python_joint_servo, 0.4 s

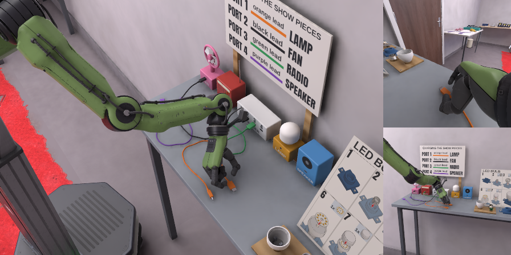R joints 10 42 59 -102 164, 293 -636 18, 3 -53 -85, -99 -11 3, 17, tips 17 25 106, 17 69 108, 6 44 74, -10 41 66. Torso joints 823. Base. Camera -292 -1169 1127, 44 51 -74, 69 -72 -8
arm.servo_j([0.174, 0.725, 1.024, -1.773, 2.868])
arm.gripper.move(0.017)
arm.move_thumb(0.017, 0.025, 0.106)
arm.move_index(0.017, 0.069, 0.108)
arm.move_middle(0.006, 0.044, 0.074)
arm.move_ring(-0.010, 0.041, 0.066)
torso.move(0.823)
base.move(0.000, 0.000, 0.000)

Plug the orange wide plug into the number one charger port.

arm.servo_j([0.213, 0.709, 0.905, -1.666, 2.861])
arm.gripper.move(0.016)
arm.move_thumb(0.016, 0.025, 0.106)
arm.move_middle(0.007, 0.044, 0.074)
arm.move_ring(-0.010, 0.041, 0.065)
